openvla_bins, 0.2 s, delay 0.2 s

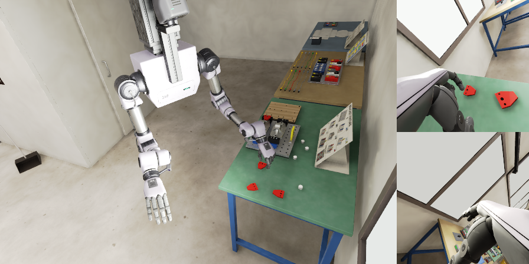R -129 308 872, 20 98 7, 28 1 -96, 96, tips 15 -12 123, 26 105 124, 5 106 125, -16 106 122, -40 102 103. L 395 188 1372, 13 79 60, -38 -51 77, 38, tips 15 -10 116, 24 -83 117, 5 -43 74, -11 -40 66, -27 -38 59. Base. Camera 1152, -13 -79 -60

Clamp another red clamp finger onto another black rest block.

128 128 128 128 128 128 255 128 128 128 128 128 128 128 128 128 128 128 128 128 128 128 113 136 121 129 130 129 100 128 128 128 128 128 128 128 128 128 128 128 128 128 128 128 128 128 128
